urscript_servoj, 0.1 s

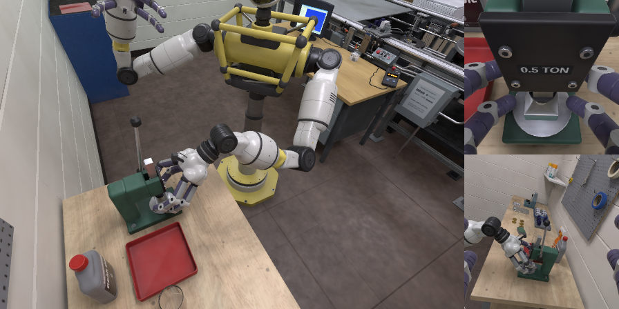R joints 51 49 24 132 -84 85 -93, 514 -396 565, 71 70 -7, 68 -66 33, 202, tips 29 -117 235, 29 116 235, -29 116 235, -29 -116 235. L joints 53 5 -38 90 -148 72 -81, 931 -86 88, 64 -52 -57, -63 -77 0, 92, tips 29 59 235, 29 -59 235, -29 -52 236, -29 52 236. Torso joints 591. Camera 1286 346 882, -63 -24 -74, -39 92 3
servoj([0.8941, 0.8492, 0.4129, 2.3030, -1.4674, 1.4887, -1.6236]) # right
rq_move(0) # right
set_thumb([0.029, -0.117, 0.235]) # right
set_index([0.029, 0.116, 0.235]) # right
set_middle([-0.029, 0.116, 0.235]) # right
set_ring([-0.029, -0.116, 0.235]) # right
servoj([0.9196, 0.0809, -0.6618, 1.5688, -2.5828, 1.2592, -1.4179]) # left
rq_move(139) # left
set_thumb([0.029, 0.059, 0.235]) # left
set_index([0.029, -0.059, 0.235]) # left
set_middle([-0.029, -0.052, 0.236]) # left
set_ring([-0.029, 0.052, 0.236]) # left
set_torso([0.591])

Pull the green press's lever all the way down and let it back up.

servoj([0.8989, 0.1119, -0.6589, 1.6342, -2.5757, 1.2847, -1.4014]) # left
rq_move(153) # left
set_thumb([0.029, 0.054, 0.235]) # left
set_index([0.029, -0.054, 0.235]) # left
set_middle([-0.029, -0.054, 0.235]) # left
set_ring([-0.029, 0.054, 0.235]) # left
